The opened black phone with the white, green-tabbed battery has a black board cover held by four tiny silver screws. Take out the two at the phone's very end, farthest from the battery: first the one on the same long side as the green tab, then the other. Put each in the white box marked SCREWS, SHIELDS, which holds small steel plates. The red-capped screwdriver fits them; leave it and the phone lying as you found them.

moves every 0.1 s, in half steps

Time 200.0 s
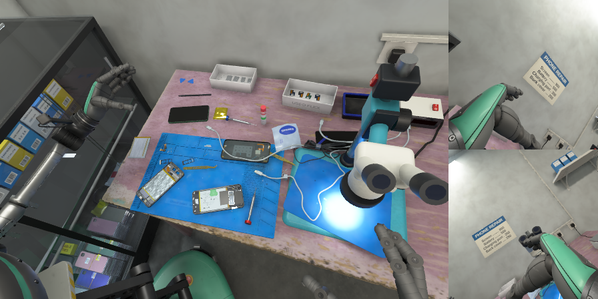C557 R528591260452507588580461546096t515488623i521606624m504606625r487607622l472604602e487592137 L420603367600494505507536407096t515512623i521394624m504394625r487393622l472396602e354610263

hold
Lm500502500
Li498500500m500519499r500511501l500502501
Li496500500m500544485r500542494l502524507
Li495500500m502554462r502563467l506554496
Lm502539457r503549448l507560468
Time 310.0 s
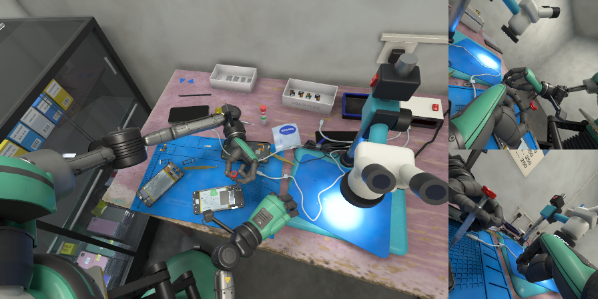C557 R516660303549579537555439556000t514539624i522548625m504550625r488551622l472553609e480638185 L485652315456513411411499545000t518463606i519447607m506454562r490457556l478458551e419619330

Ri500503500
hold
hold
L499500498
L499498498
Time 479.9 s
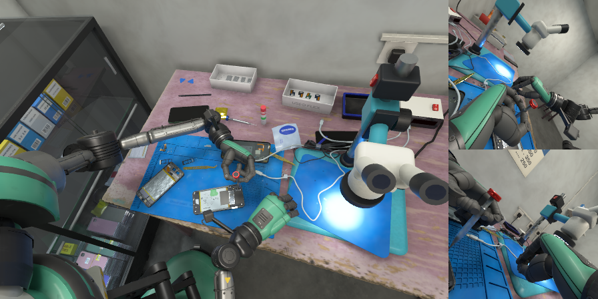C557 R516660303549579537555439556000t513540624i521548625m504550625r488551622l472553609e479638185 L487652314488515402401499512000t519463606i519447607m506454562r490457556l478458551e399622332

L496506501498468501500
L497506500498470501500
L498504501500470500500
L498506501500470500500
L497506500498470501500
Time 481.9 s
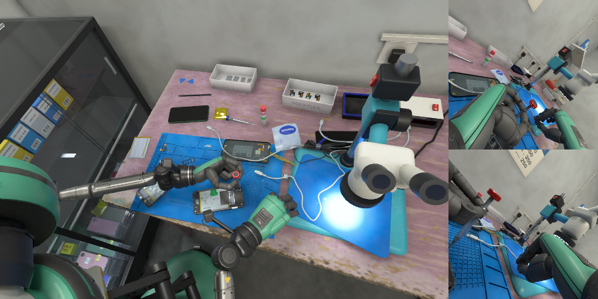C557 R516660303549579537555439556000t513540624i521548625m504550625r488551622l472553609e479638185 L490653316583513446446499416000t519463606i519447607m506454562r490457556l478458551e358629302

L497504500500468500500
L498504501500468500500
L498504501498470501500
L498504501498470501500
L500504500500474500500
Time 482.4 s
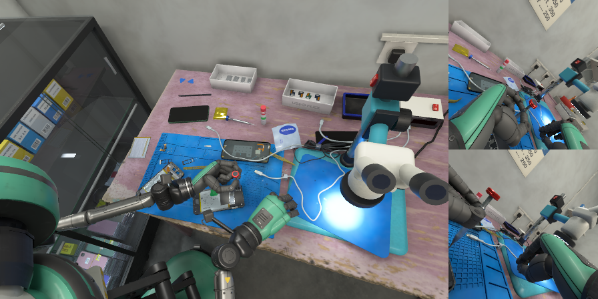C557 R516660303549579537555439556000t513540624i521548625m504550625r488551622l472553609e479638185 L490653317595514471471498404000t519463606i519447607m506454562r490457556l478458551e359634283

L500506500500480500500
L498506501500488500500
hold
hold
L500502500
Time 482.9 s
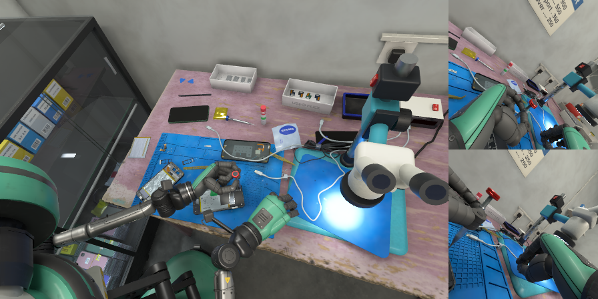C557 R516660303549579537555439556000t513540624i521548625m504550625r488551622l472553609e479638185 L490653317597514478478499403000t519463606i519447607m506454562r490457556l478458551e361635273

L500498500
L500494500
L500490500500502500500
L498488501500508500500
Rt501502499i501503500 L498488501500518500500
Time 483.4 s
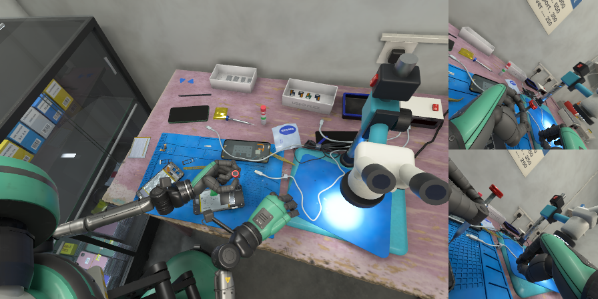C557 R516660303549579537555439556000t513540624i521548625m504550625r488551622l472553609e479638185 L490651317595514474474498404000t518463606i519447607m506454562r490457556l478458551e359634278

L501490502500528500500
L501494502500534500500
L500496500500536500500
Rt501503499 L500498500500536500500
Ri500502500 L501500502500538500500
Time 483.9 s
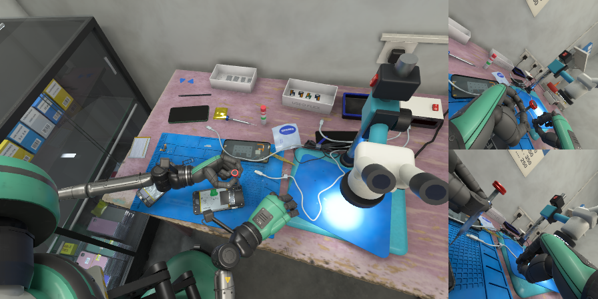C557 R516660303549579537555439556000t513540623i522548625m504550625r488551622l472553609e479638185 L489650316582513445444498417000t518463606i519447607m506454562r490457556l478458551e356628302

L501500502500538500500e512474570
L498500501501536502500
L498500501501536502500
L501500502500536500500
L503498500500536500500
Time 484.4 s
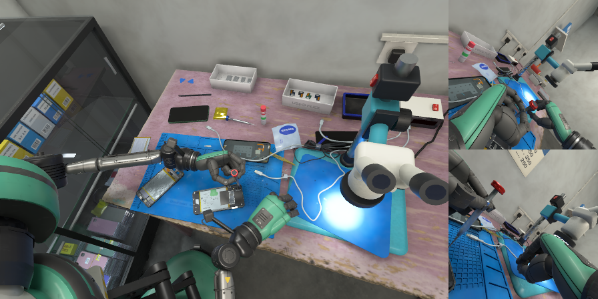C557 R516660303549579537555439556000t513540623i521548625m504550625r488551622l472553609e479638185 L488649316559513420419499441000t518463606i519447607m506454562r490457556l478458551e362622318

L500498500501538502500
L500500500501538502500
L501500502500536500500
L501500502500536500500
L500500500501536502500e552494529
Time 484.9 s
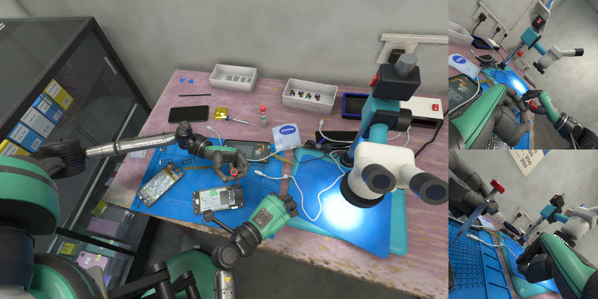C557 R516660303549579537555439556000t513540623i521548625m504550625r488551622l472553609e479638185 L487649315527513405404499472000t518463606i519447607m506454562r490457556l478458551e374621327

L500500500501536502500
L500498500501536502500
L500500500501536502500
L502500499500538500500
L502498499500538500500
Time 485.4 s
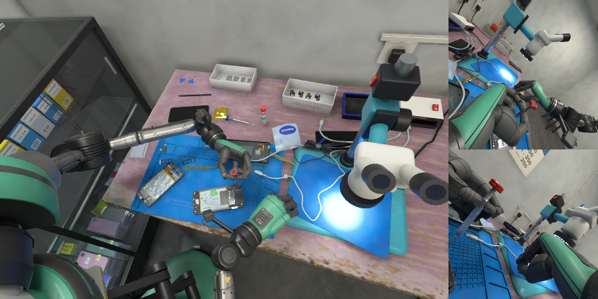C557 R516660303549579537555439556000t513540623i521548625m504550625r488551622l472553609e479638185 L486649315493513401400499507000t518463606i519447607m506454562r490457556l478458551e391621332

L502498499501536502500
L502498499501536502500
L502498499500536500500
L500498500500536500500
L500502500502530499500
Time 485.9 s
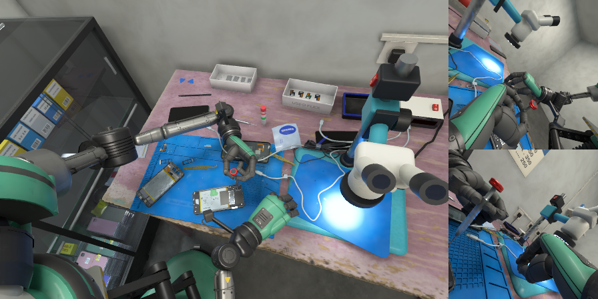C557 R516660303549579537555439556000t513540623i521548625m504550625r488551622l472553609e479638185 L485649315461513409408499539000t518463606i519447607m506454562r490457556l478458551e411620332

L502504499502520499500
L499506498500510500500
L499508498
hold
L500502500
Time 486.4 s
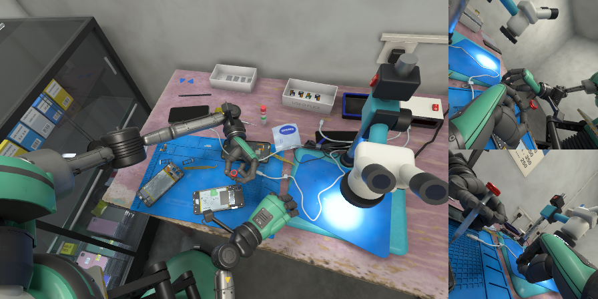C557 R516660303549579537555439556000t513540623i521548625m504550625r488551622l472553609e479638185 L485651315455513412411499545000t518463606i519447607m506454562r490457556l478458551e418619331

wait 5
L500500500
L502502499
hold
L502502499
hold
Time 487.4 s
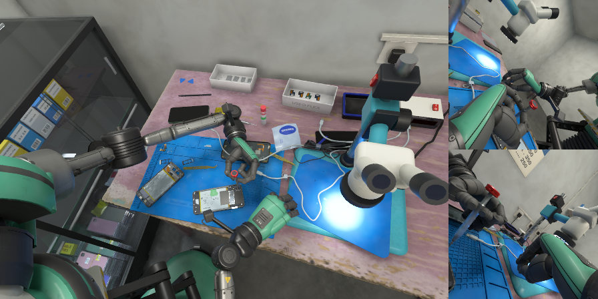C557 R516660303549579537555439556000t513540623i521548625m504550625r488551622l472553609e479638185 L485651315455513412411499545000t518463606i519447607m506454562r490457556l478458551e418619330

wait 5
L503500500
hold
hold
hold
L500500500
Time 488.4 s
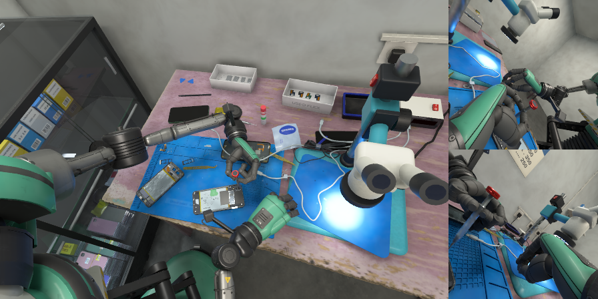C557 R516660303549579537555439556000t513540623i521548625m504550625r488551622l472553609e479638185 L486651315455513412411499545000t518463606i519447607m506454562r490457556l478458551e419618330

L500502500
L499504498
L500504497503500500500
L500506497
L499506498
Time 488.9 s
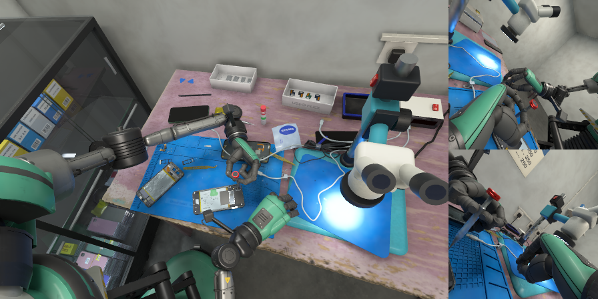C557 R516660303549579537555439556000t513540623i521548625m504550625r488551622l472553609e479638185 L486652314455514412411499545000t518463606i519447607m506454562r490457556l478458551e419618330

L499506498500500500500
hold
hold
L498506501500492500500
L498506501500484500500
L496506501501478502500
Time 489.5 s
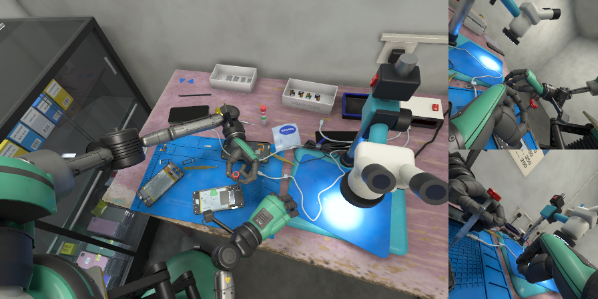C557 R516660303549579537555439556000t513540623i521548625m504550625r488551622l472553609e479638185 L486652314460515409408499540000t519463606i519447607m506454562r490457556l478458551e415620330

L496506501498472501500e436508510
L498506501498470501500
L498506501498470501500
L497504500498470501500
L497504500500470500500
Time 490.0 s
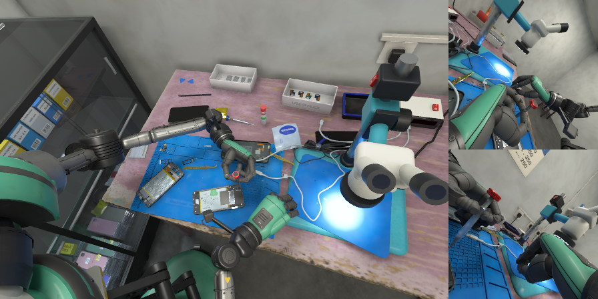C557 R516660303549579537555439556000t513540623i521548625m504550625r488551622l472553609e479638185 L487652314485514402401499515000t519463606i519447607m506454562r490457556l478458551e399621332

Ri500502500 L498506501500468500500
L498506501498468501500
L496504501498470501500
L496506501500470500500
L497506500500470500500
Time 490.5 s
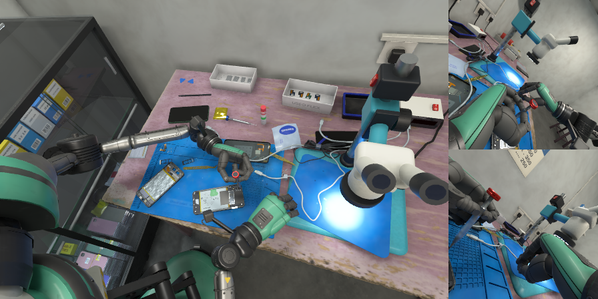C557 R516660303549579537555439556000t513540623i521548625m504550625r488551622l472553609e479638185 L488652315513515402401499487000t519463606i519447607m506454562r490457556l478458551e384622330

L497506500498470501500
L497504500497470500500
L499506498499470498500
L499506498500470500500
L499504498498468501500
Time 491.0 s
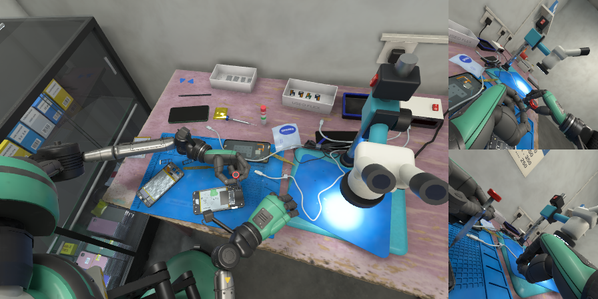C557 R516660303549579537555439556000t513540623i521548625m504550625r488551622l472553609e479638185 L488652315539514409408499460000t519463606i519447607m506454562r490457556l478458551e371622325

L497504500497468500500e462514460
L498504501499470498500
L498506501500470500500
L497506500500470500500
L497504500500470500500
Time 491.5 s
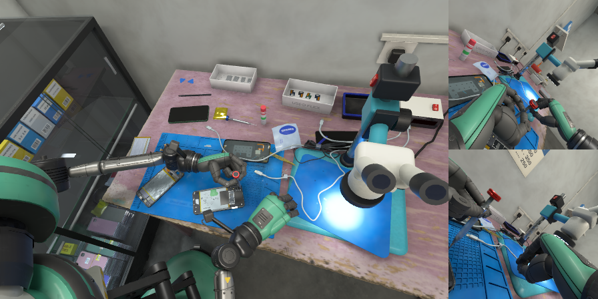C557 R516660303549579537555439556000t513540623i521548625m504550625r488551622l472553609e479638185 L489652316563514424423499436000t519463606i519447607m506454562r490457556l478458551e363625315

L499504498497470500500
L500504500497468500500
L499504498500468500500
Ri501503500 L497504500500470500500
L498504501499470498500
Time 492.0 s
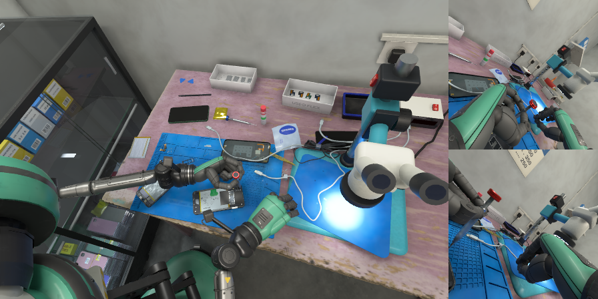C557 R516660303549579537555439556000t513540623i521548625m504550625r488551622l472553609e479638185 L489653316582514444444499417000t519463606i519447607m506454562r490457556l478458551e358629302

L498504501500470500500
Ri500503500 L497504500500470500500
L497504500500470500500
L498504501498470501500
L500506500497474500500
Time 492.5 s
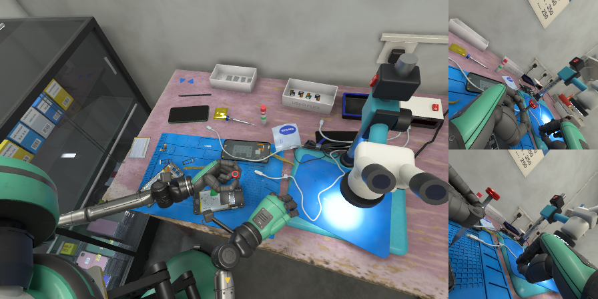C557 R516660303549579537555439556000t513540623i521548625m504550625r488551622l472553609e479638185 L490653317594514469468499405000t519463606i519447607m506454562r490457556l478458551e359634283

L500506500499480498500
L500504500500488500500
hold
hold
hold
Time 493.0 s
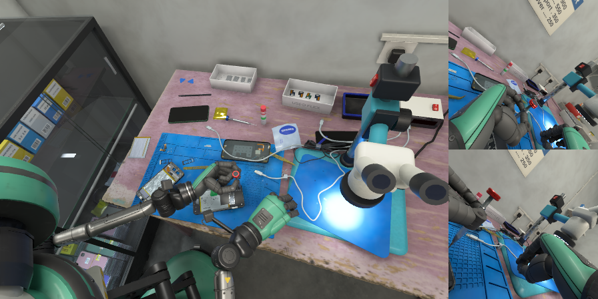C557 R516660303549579537555439556000t513540623i521548625m504550625r488551622l472553609e479638185 L490653317597513477477499403000t519463606i519447607m506454562r490457556l478458551e361635273

L498502501
L500498500
L500494500
L500490500
L500488500500508500500
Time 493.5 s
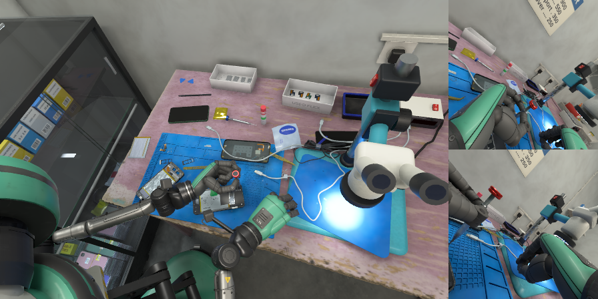C557 R516660303549579537555439556000t513540623i521548625m504550625r488551622l472553609e479638185 L490651317596514477477498403000t518463606i519447607m506454562r490457556l478458551e360635275

L500490500500518500500
L498490501500528500500
L498492501500534500500
L500496500500536500500
L501498502500536500500
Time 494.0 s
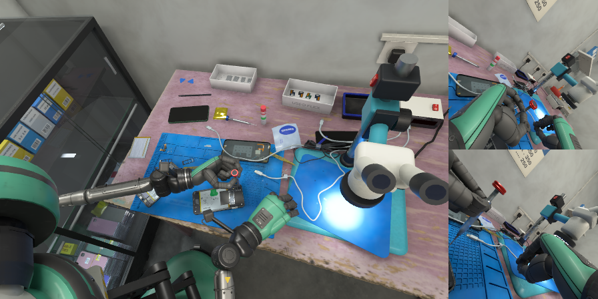C557 R516660303549579537555439556000t513540623i521548625m504550625r488551622l472553609e479638185 L489650316586513451450498413000t518463606i519447607m506454562r490457556l478458551e356629298

L501500502501538502500
L500500500501538502500e512472572
L500500500500536500500
L501500502500536500500
L501498502500536500500
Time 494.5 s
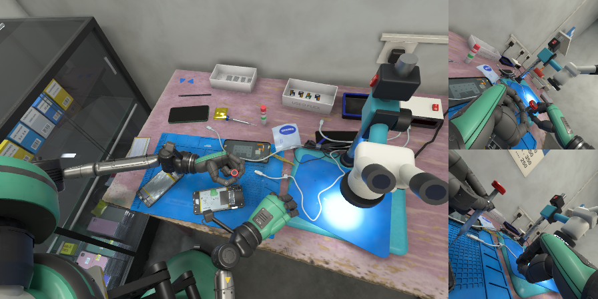C557 R516660303549579537555439556000t513540623i521548625m504550625r488551622l472553609e479638185 L489649316564513424424499435000t518463606i519447607m506454562r490457556l478458551e360623315

L500498500501536502500
L500500500501538502500e537496535
L501502502501538502500
Ri500502500 L501500502500536500500
L500498500500536500500
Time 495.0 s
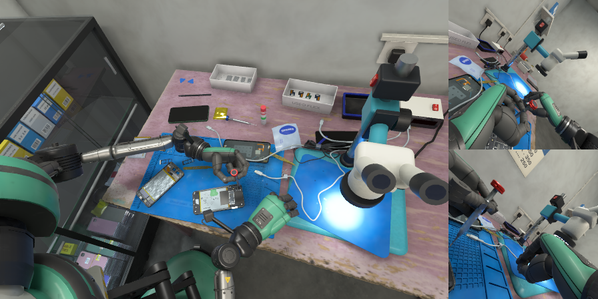C557 R516660303549579537555439556000t513540623i521548625m504550625r488551622l472553609e479638185 L488649315534513407406499465000t518463606i519447607m506454562r490457556l478458551e371622324

L500500500501536502500
L501500502501536502500t502484490i503514490
L501498502500536500500
L500498500500538500500
L502498499501538502500
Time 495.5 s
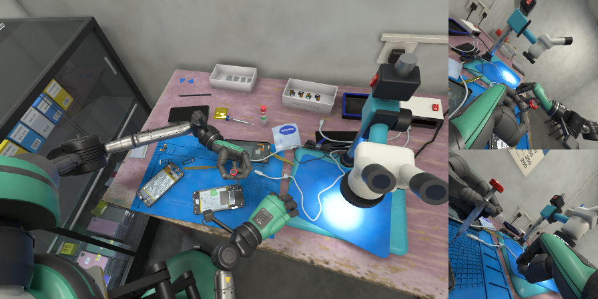C557 R516660303549579537555439556000t513540623i521548625m504550625r488551622l472553609e479638185 L486649315500513401400499500000t518463606i519446607m506454562r490457556l478458551e387623330

L502500499501536502500
L500500497500536500500
L499498498500536500500
L500498500501538502500
Ri501503500 L502500499503536500500e575478506
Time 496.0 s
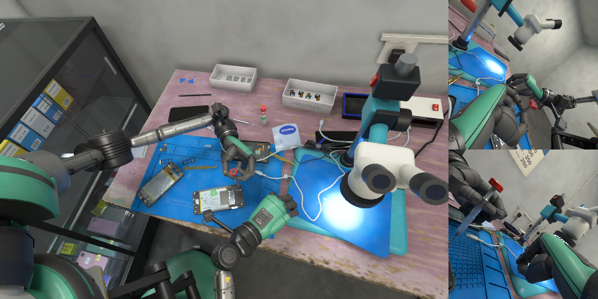C557 R516660303549579537555439556000t513540623i521548625m504550625r488551622l472553609e479638185 L485649315466513407406498534000t517463606i519446607m506454562r490457556l478458551e407621331

Ri501503500 L502500499502528499500
L500502500500520500500
Ri500503500 L499506498
L500508500
L500508500
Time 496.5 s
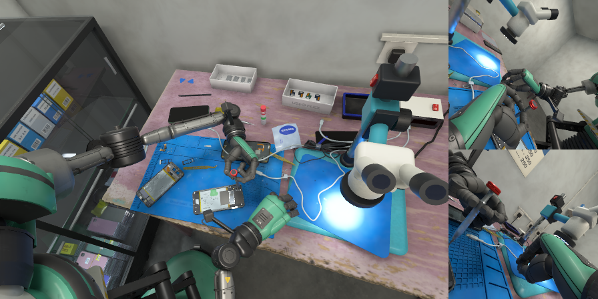C557 R516660303549579537555439556000t513540623i521548625m504550625r488551622l472553609e479638185 L485650315455513411411499545000t517463606i519446607m506454562r490457556l478458551e417618331

hold
hold
hold
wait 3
L498482501503502498500
L497468502507506493500
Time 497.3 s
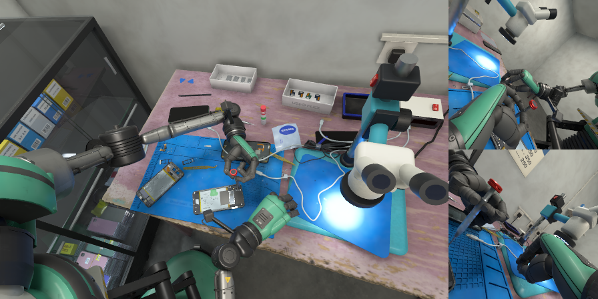C557 R516660303549579537555439556000t513540623i521548625m504550625r488551622l472553609e479638185 L485648315454515412411499546000t517463606i519446607m506454562r490457556l478458551e417618331

L492478506515510482500
L490496510520512476500
L490504510523514474500
L488506511523514474500
L488508511523514474500
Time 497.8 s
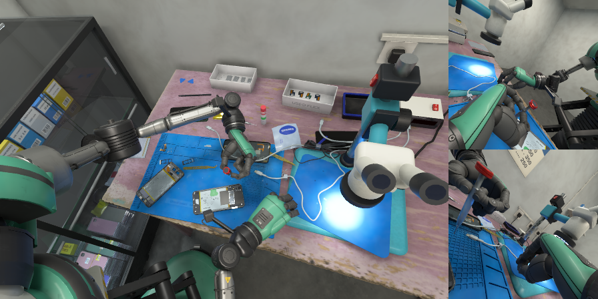C557 R516660303549579537555439556000t513540623i521548625m504550625r488551622l472553609e479638185 L482649318451542423418509557000t517463606i519446607m506454562r490457556l478458551e414616334

L488508511523514474500
L487508509523514474500e481486515
L487508509523514474500
L487508509523514474500
L487508509523514474500
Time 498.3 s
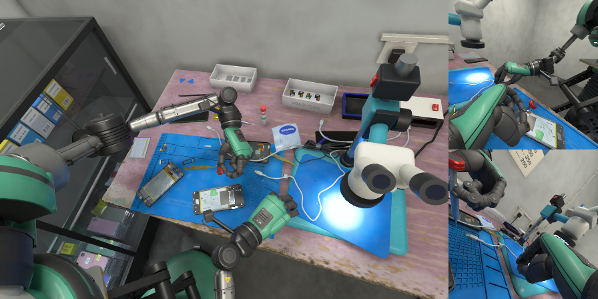C557 R516660303549579537555439556000t513540623i521548625m504550625r488551622l472553609e479638185 L479653321456569442430514570000t517463606i519446607m506454562r490457556l478458551e409613338

L486508508523514474500
Ri501502500 L486508508523514474500
L487508509523514474500
L485510510523514474500
L484510509523514474500
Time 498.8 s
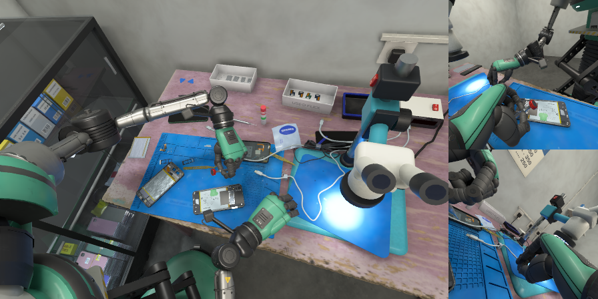C557 R516660303549579537555439556000t513540623i522548625m504550625r488551622l472553609e479638185 L475656325470589465443513581000t517463606i519446607m506454562r490457556l478458551e401611340

Ri500503500 L483510507523514474500
Ri500503500 L486510508523514474500
L486510508523514474500
L484510509523514474500
L484512509523514474500
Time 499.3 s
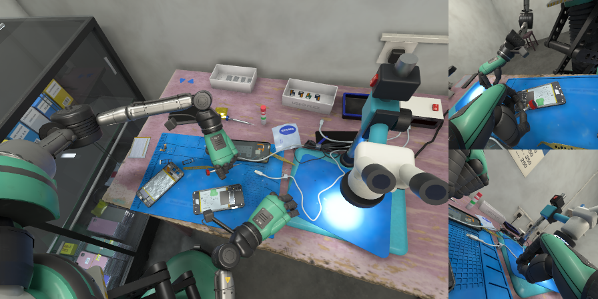C557 R516660303549579537555439556000t513540623i521548625m504550625r488551622l472553609e479638185 L472660328491599489457506590000t517463606i519446607m506454562r490457556l478458551e389607342

L485516506523514474500
L486520508520512476500
L489530505513508484500
L495538503509504491500e490498500
L498540501503502498500
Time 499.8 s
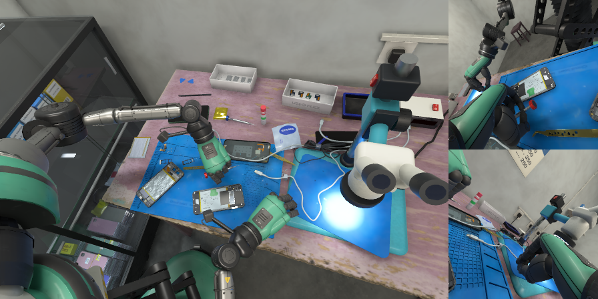C557 R516660303549579537555439556000t513540623i521548625m504550625r488551622l472553609e479638185 L470668330506600503465499594000t517463606i519446607m506454562r490457556l478458551e381604342

L500536500
L500522500
hold
hold
hold
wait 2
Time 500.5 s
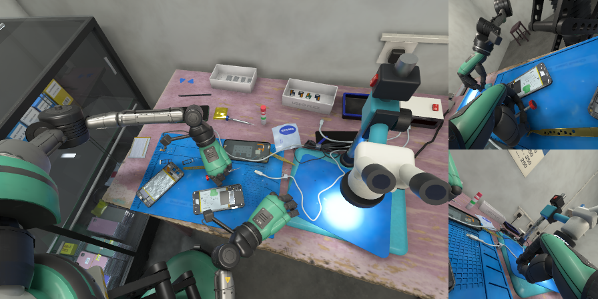C557 R516660303549579537555439556000t513540623i521548625m504550625r488551622l472553609e479638185 L470672330506600503465500594000t517463606i519446607m506454562r490457556l478458551e382606342

L500502500
Ri500502500 L500504500
L500504500
L500506500
L499506498
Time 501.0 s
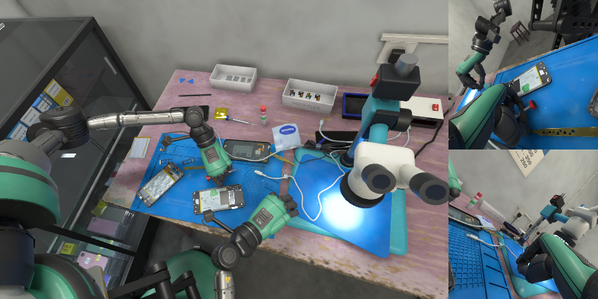C557 R516660303549579537555439556000t513540623i521548625m504550625r488551622l472553609e479638185 L470673330506600502465500594000t517463606i519446607m506454562r490457556l478458551e382606341

L499506498
L500506500
L500498500t503485491
Ri501503500
hold
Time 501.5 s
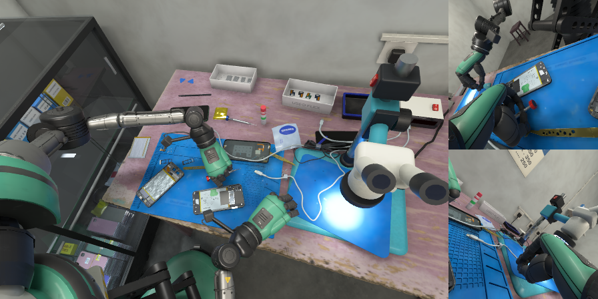C557 R516660303549579537555439556000t513540623i521548625m504550625r488551622l472553609e479638185 L470673330506600502465500594000t518463606i519446607m506454562r490457556l478458551e382606341

hold
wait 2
Lt501491495i501508495
Lt500499500i500501500
Lt500501500i500499500
Lt500501500
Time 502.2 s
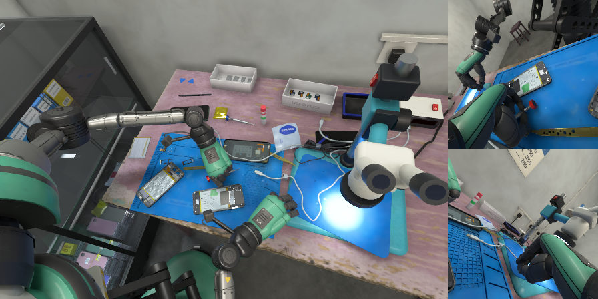C557 R516660303549579537555439556000t513540623i522548625m504550625r488551622l472553609e479638185 L470673330506600502465500594000t518465606i519445608m506454562r490457556l478458551e382606341

Ri500502500 Lt500502499i500499499
Lt500503500i500498499
hold
Li500498500m500500501
Lt500499500i499497501m500501505r500500503l500501501
